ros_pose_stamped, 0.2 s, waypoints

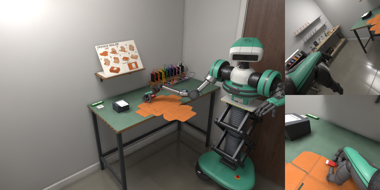R 481 -688 849, 40 8 -91, 19 -98 -1, 13, tips 18 27 106, 17 66 107, 7 43 73, -10 41 66, -21 39 59. L 369 342 1129, 24 -13 -96, -84 46 -27, 96, tips 15 12 123, 21 -106 124, 4 -106 125, -13 -107 122, -28 -104 102. Base. Camera 1556 757 1763, -53 -74 -42, -80 60 -4
right_pose: {position: {x: 0.4811, y: -0.6880, z: 0.8487}, orientation: {x: -0.973, y: -0.095, z: -0.209, w: 0.023}}
right_gripper: {position: 0.0129}
right_thumb: {thumb_x: 0.0177, thumb_y: 0.0267, thumb_z: 0.1058}
right_index: {index_x: 0.0174, index_y: 0.0660, index_z: 0.1070}
right_middle: {middle_x: 0.0067, middle_y: 0.0432, middle_z: 0.0733}
right_ring: {ring_x: -0.0098, ring_y: 0.0405, ring_z: 0.0655}
right_little: {little_x: -0.0212, little_y: 0.0392, little_z: 0.0591}
left_pose: {position: {x: 0.3693, y: 0.3424, z: 1.1286}, orientation: {x: -0.505, y: 0.852, z: -0.119, w: 0.068}}
left_gripper: {position: 0.0960}
left_thumb: {thumb_x: 0.0151, thumb_y: 0.0120, thumb_z: 0.1231}
left_index: {index_x: 0.0211, index_y: -0.1057, index_z: 0.1242}
left_middle: {middle_x: 0.0040, middle_y: -0.1062, middle_z: 0.1253}
left_ring: {ring_x: -0.0125, ring_y: -0.1069, ring_z: 0.1215}
left_little: {little_x: -0.0281, little_y: -0.1044, little_z: 0.1022}
base: {forward: 0.0000, left: 0.0000, turn_left: 0.000}

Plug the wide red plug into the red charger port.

right_pose: {position: {x: 0.4819, y: -0.6887, z: 0.8456}, orientation: {x: -0.973, y: -0.096, z: -0.209, w: 0.023}}
right_gripper: {position: 0.0036}
right_thumb: {thumb_x: 0.0177, thumb_y: 0.0331, thumb_z: 0.1042}
right_index: {index_x: 0.0182, index_y: 0.0608, index_z: 0.1048}
right_middle: {middle_x: 0.0066, middle_y: 0.0432, middle_z: 0.0703}
right_ring: {ring_x: -0.0099, ring_y: 0.0406, ring_z: 0.0628}
right_little: {little_x: -0.0211, little_y: 0.0392, little_z: 0.0567}
left_pose: {position: {x: 0.3698, y: 0.3414, z: 1.1289}, orientation: {x: -0.505, y: 0.852, z: -0.119, w: 0.070}}
base: {forward: 0.0000, left: 0.0001, turn_left: 0.000}
